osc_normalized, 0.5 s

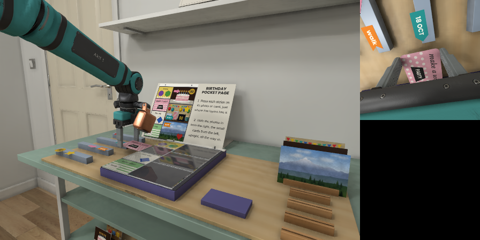R 715 -63 51, 2 6 -100, 96 -28 0, 76. Camera -8 -464 288, 95 26 -19, 26 -97 0

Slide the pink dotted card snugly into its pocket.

[-0.056, -0.179, -0.018, -0.056, 0.011, -0.001, -0.33]
